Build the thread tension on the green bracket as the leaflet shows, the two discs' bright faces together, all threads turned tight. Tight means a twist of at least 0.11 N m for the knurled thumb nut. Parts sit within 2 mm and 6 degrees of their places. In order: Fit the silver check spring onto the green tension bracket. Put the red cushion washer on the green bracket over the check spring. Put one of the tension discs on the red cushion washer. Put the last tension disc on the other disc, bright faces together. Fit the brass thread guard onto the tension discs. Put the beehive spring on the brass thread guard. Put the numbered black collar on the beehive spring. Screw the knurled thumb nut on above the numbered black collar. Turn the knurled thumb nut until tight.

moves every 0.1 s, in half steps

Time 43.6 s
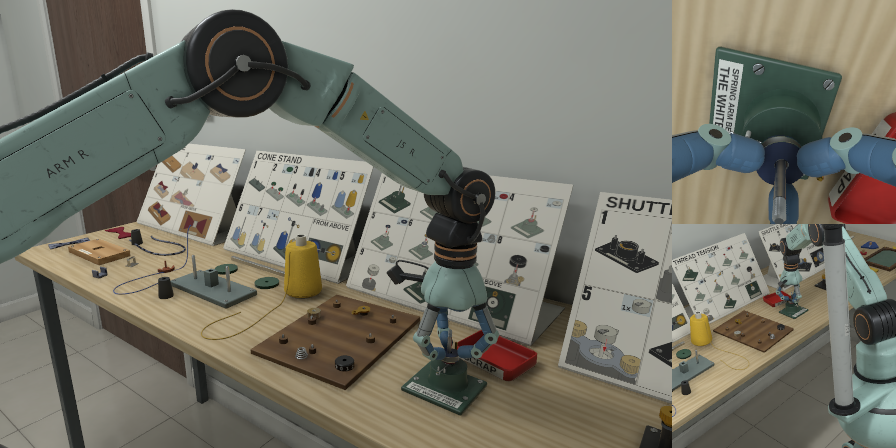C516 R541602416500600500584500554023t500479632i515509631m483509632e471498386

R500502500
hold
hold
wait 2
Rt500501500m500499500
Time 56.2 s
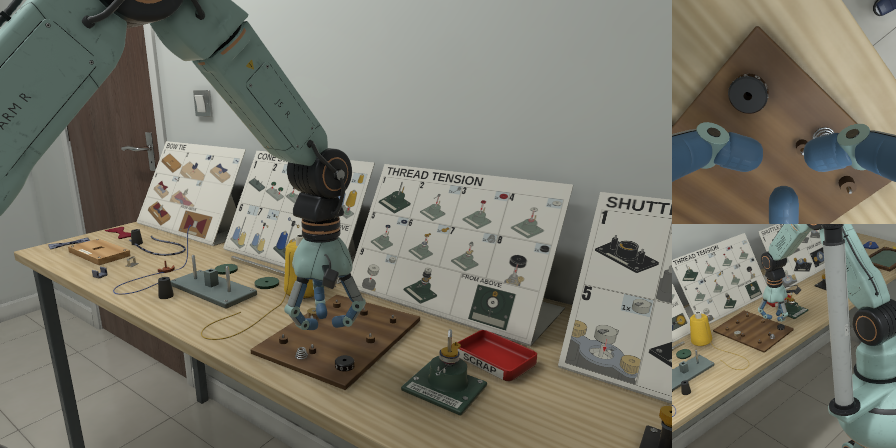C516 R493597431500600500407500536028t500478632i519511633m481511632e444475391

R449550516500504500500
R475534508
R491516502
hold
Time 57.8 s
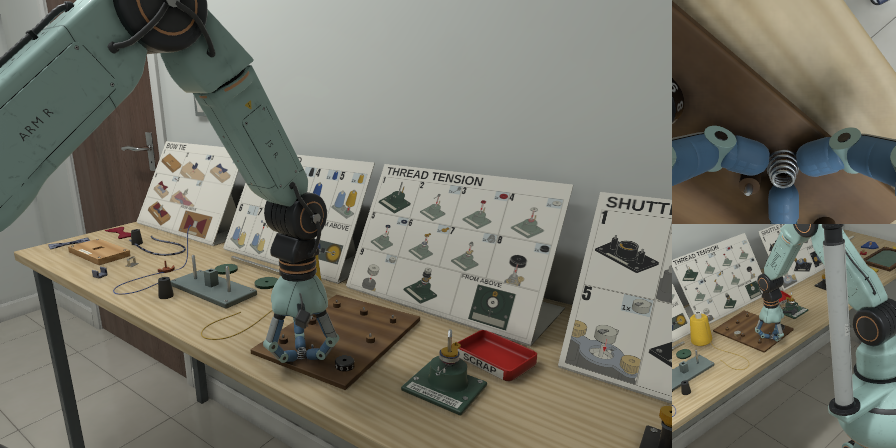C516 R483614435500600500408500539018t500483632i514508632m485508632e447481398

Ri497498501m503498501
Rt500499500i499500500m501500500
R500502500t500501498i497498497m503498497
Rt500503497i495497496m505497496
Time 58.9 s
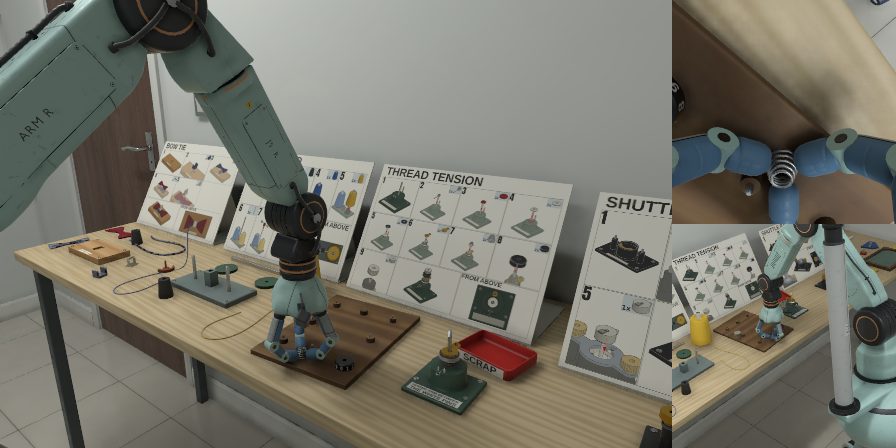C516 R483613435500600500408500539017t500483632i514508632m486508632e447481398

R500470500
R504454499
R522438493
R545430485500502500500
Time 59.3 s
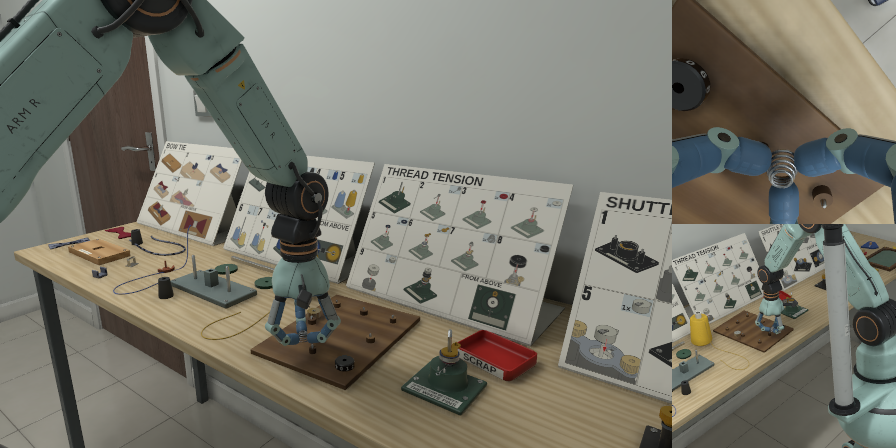C516 R485604434500600501408500538017t500483632i514508632m486508632e444476394

R574438476500504502500
R597452469500504502500
R608464465498504500500
R610468466498504500500
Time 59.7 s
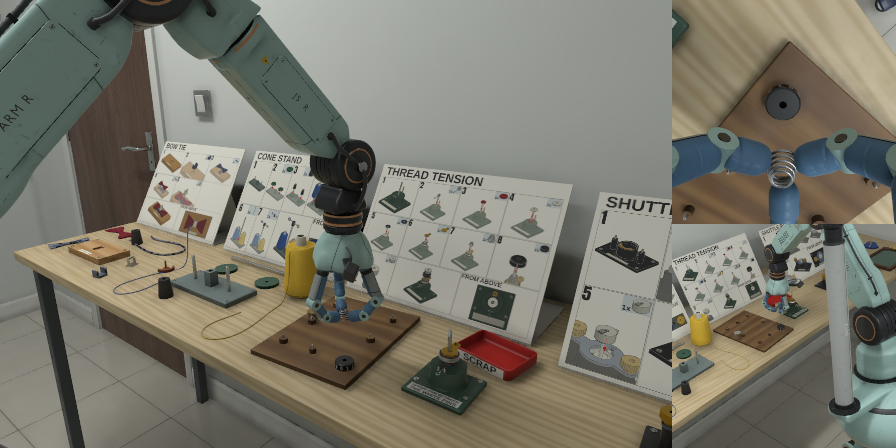C516 R501593429499600501409499541017t500483632i514508632m486508632e449476388

R612470464500506500500
R613476463
R613484463500504498500
R603492466
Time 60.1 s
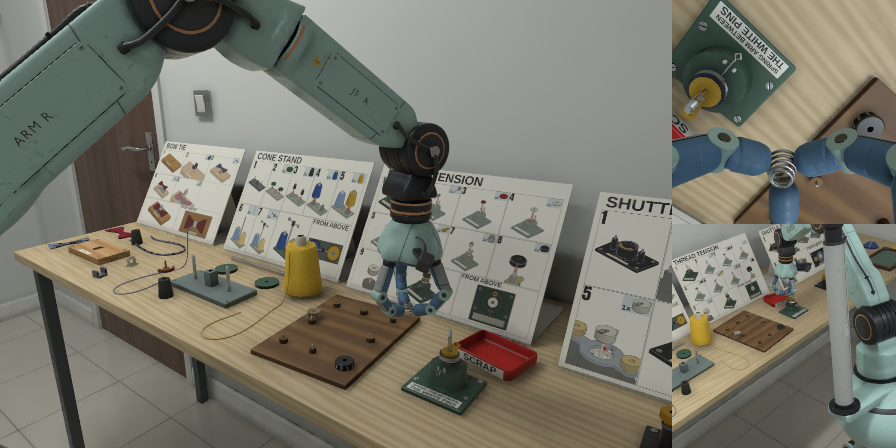C516 R528587420499600500410499544017t500483632i514508632m486508632e460484385

R581498473
R554500483
R529500491
hold
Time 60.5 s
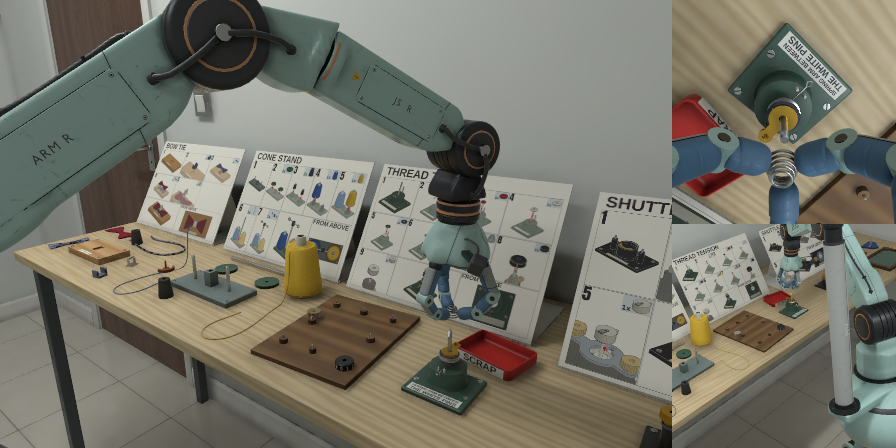C516 R541587416499600500410499544017t500483632i514508632m486508632e467492384

hold
hold
R498514501
R496526501499500498500
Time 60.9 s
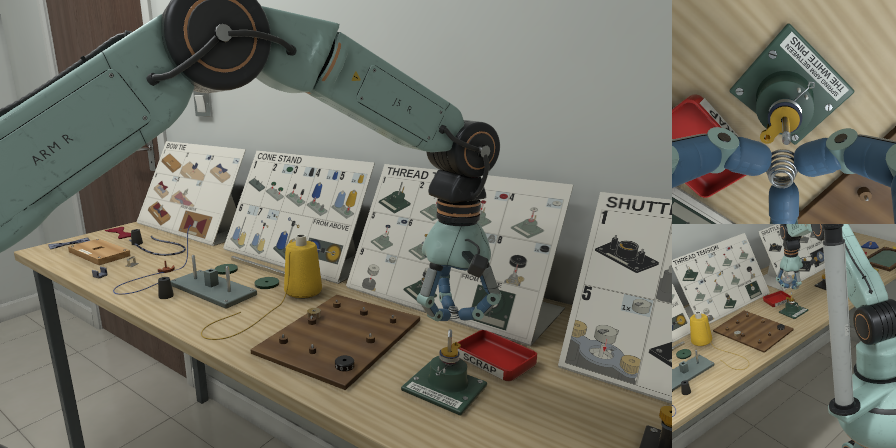C516 R541587416500600500410499544017t500483632i514508632m486508632e467492384

R496526501
R498518501
R498514500
R500512500
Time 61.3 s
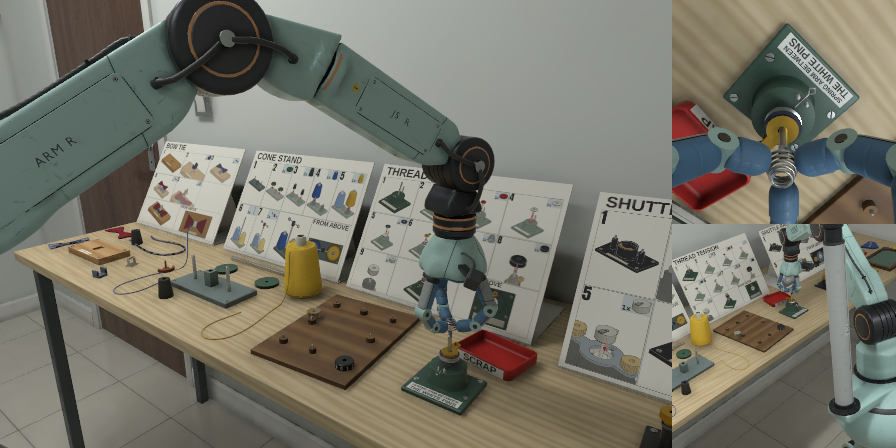C516 R540592416501600500410501544017t500483632i514508632m486508632e468493385

R500512500
R500514500
R500520500
R500526500
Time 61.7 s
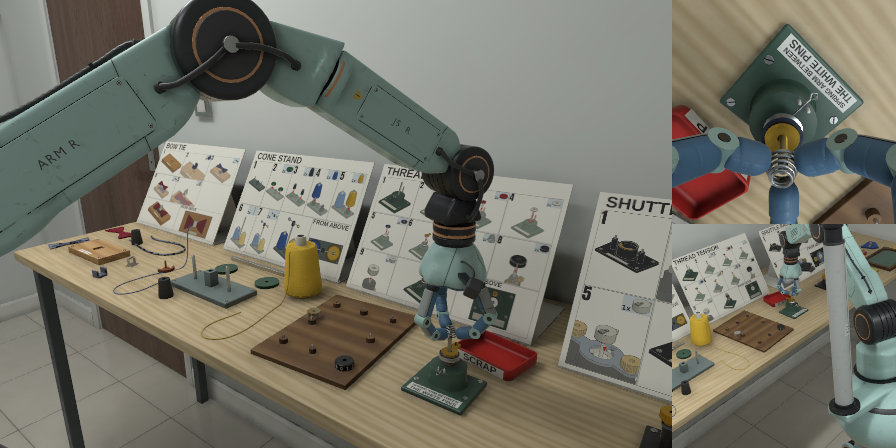C516 R540595416501600500410501544017t500483632i514508632m486508632e469494385

R500530500
R500528500m504497497
R500520502
R500510502
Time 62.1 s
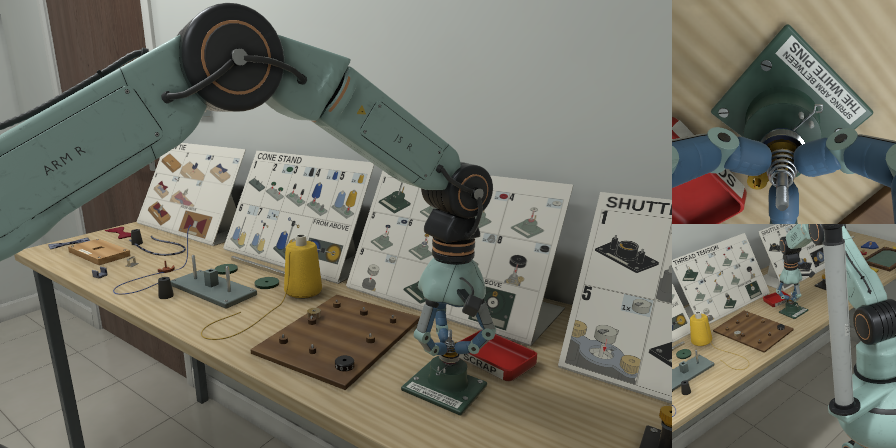C516 R540601416500600500410501544017t500483632i514508632m486508632e470497386

hold
R500502500
hold
hold
Rt500502499i498499499m502498499
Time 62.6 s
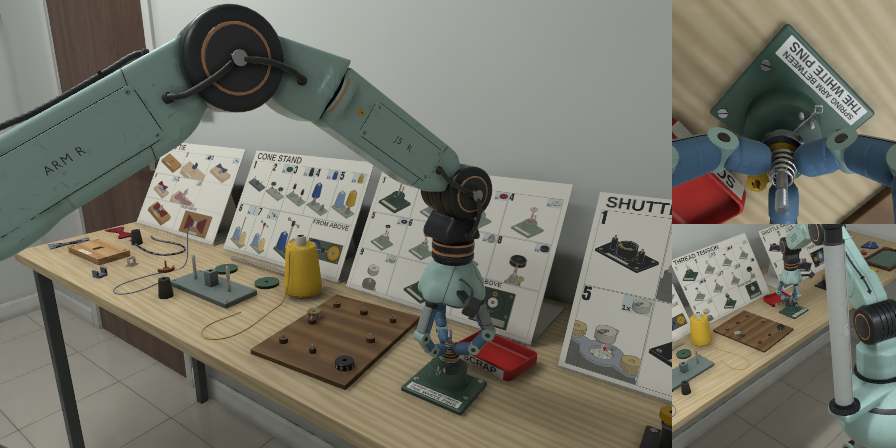C516 R540601416501600500410501544017t500483632i514508632m486508632e470497386

Rt500501500i499500500m501500500
Rt500498500i502501500m498501500
Rt500495500i504502500m496502500
Ri504502500m496502500
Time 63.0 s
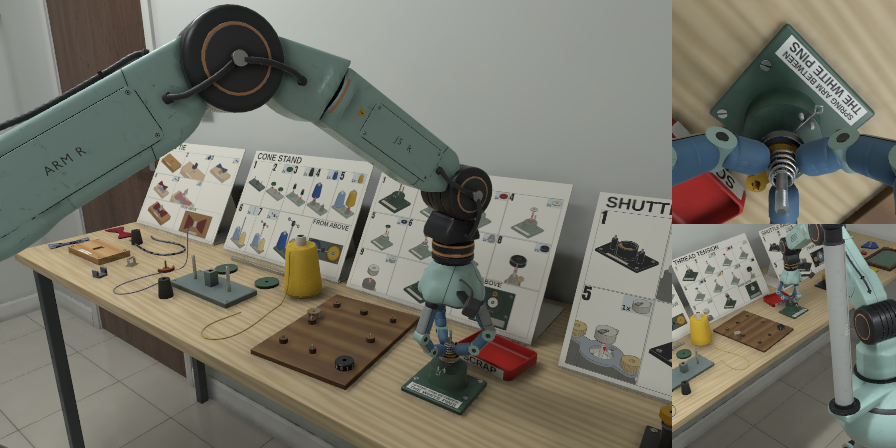C516 R540601416501600500410501544020t500481632i515508632m485509632e470497386

hold
Ri502501500m498501500
Ri502501500
R500494500m499501500
R500484500
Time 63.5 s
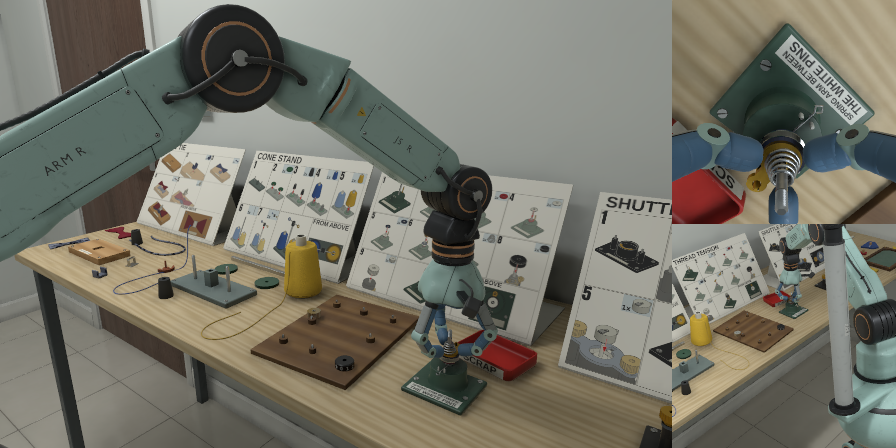C516 R540601416501600500410501544027t500478633i519510632m481510632e470497386

R500466500t500495500i505503500m495503500
R500446500
R491442502
R471454507500502502500
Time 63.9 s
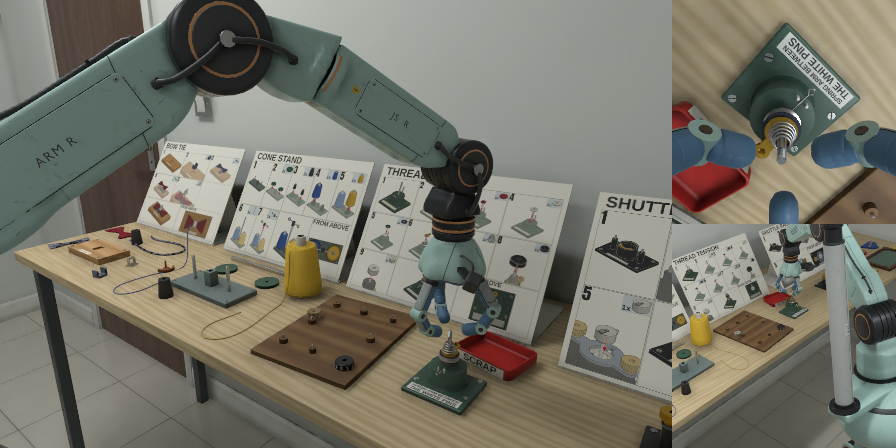C516 R540591416501600500410501545037t500473633i523513632m477513632e467492385

R445478515
R416502524500504500500
R396520527500506500500
R387532529500508502500
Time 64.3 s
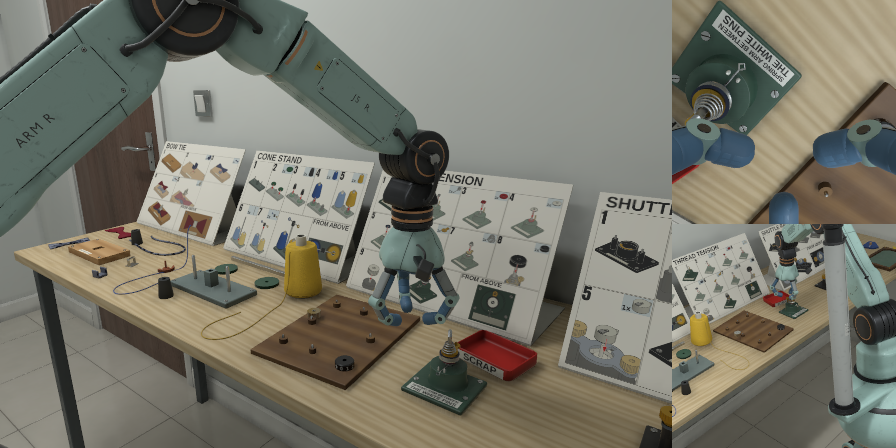C516 R523591421501600500412501547038t500473632i524513632m477513632e458482386

R396544527500508502500
R407556526
R429558519500502500500
R458550512
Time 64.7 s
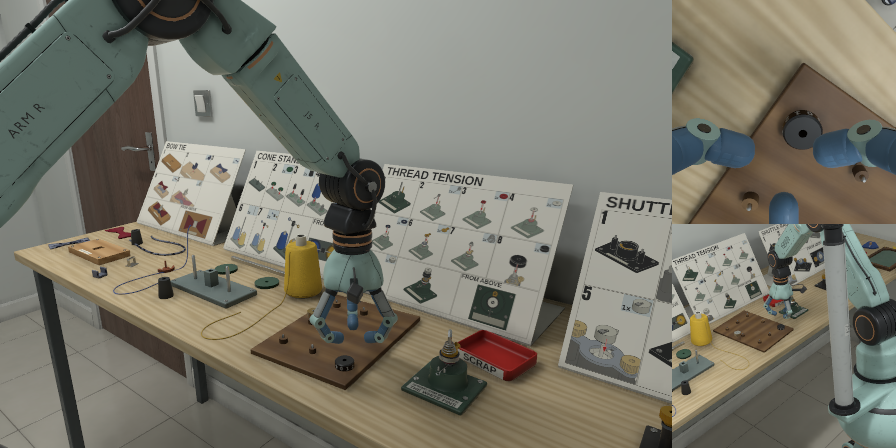C516 R503601426501600500414501551038t500473632i524513632m476513632e452479390

R478536505
R494516500
R500502500
hold
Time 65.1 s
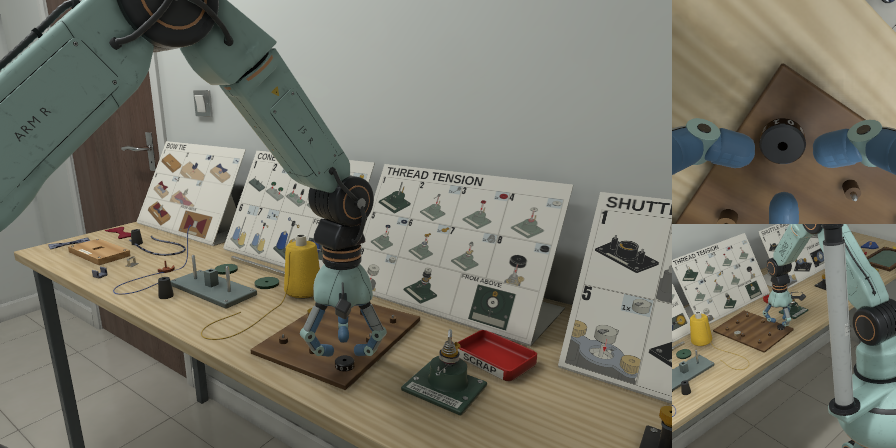C516 R501606427500600500414501551038t500473632i524513632m476513632e452481391

R500500500
R500506500
R502518500
R502528500501500502500
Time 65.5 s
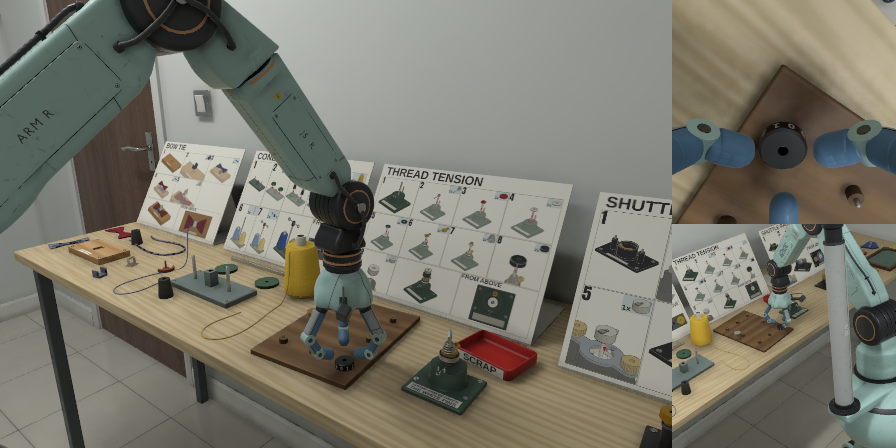C516 R501609427500600500414500551038t500473632i524513632m476513632e453482392

R502530500
R502524500
R500516502
R500510502t500506500i491495500m509495500
